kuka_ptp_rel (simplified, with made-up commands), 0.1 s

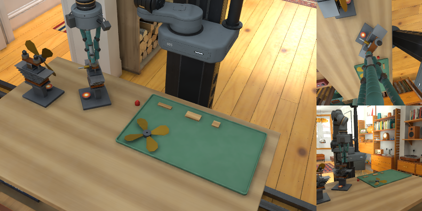R joints 75 -65 17 100 -20 75 29, 435 -207 221, -1 1 -100, -86 -51 0, 14. Torso joints 790. Base. Camera 1233 449 899, -67 -32 -67, -45 89 3

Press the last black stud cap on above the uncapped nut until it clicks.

PTP_REL {A1 0.08, A2 -0.09, A3 0.21, A4 0.26, A5 0.20, A6 -0.56, A7 0.20}
GRIP(7.5)
